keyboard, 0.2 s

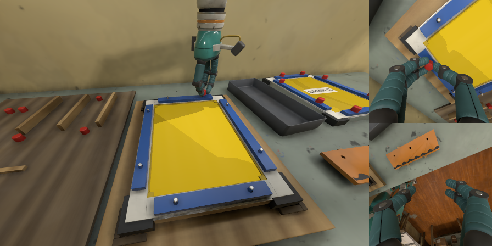R 464 43 52, 0 100 0, 98 0 -19, 60, tips 0 -39 145, 12 38 146, -12 38 146. L 57 172 347, 1 100 1, -52 1 -85, 7, tips 0 12 144, 12 -11 145, -12 -12 146. Base. Head 12 41. Camera 246, 0 66 75, 100 0 0

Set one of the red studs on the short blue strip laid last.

L> f4 x7
